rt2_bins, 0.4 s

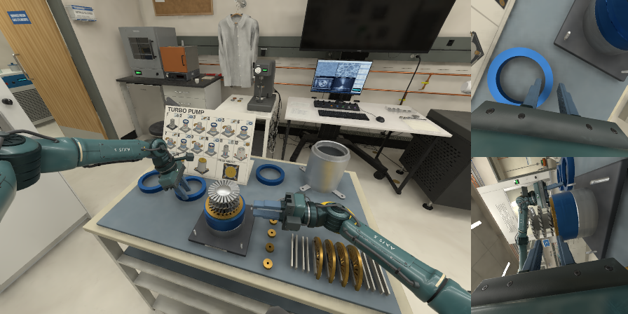R 462 23 134, -5 100 -2, 4 -2 -100, 29. L 551 296 53, 6 -33 -94, -98 -18 -1, 32. Base. Head 11 34. Camera 116 18 547, 81 16 -57, 20 -98 0

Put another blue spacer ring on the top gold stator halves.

0 108 103 131 82 83 132 138 128 128 108 128 128 128 254 128 128 128 128 128
